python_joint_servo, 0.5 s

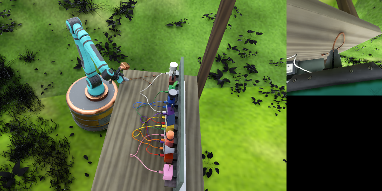R joints 39 -19 135 55 66 -105, 468 -114 871, 58 50 -65, -66 76 0, 2. Base. Camera 882 -1327 2198, -13 62 -77, 97 23 2
arm.servo_j([0.681, -0.340, 2.364, 0.966, 1.155, -1.832])
arm.gripper.move(0.002)
base.move(0.000, 0.000, 0.000)

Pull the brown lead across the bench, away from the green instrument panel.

arm.servo_j([0.709, -0.323, 2.413, 0.984, 1.139, -1.906])
arm.gripper.move(0.000)
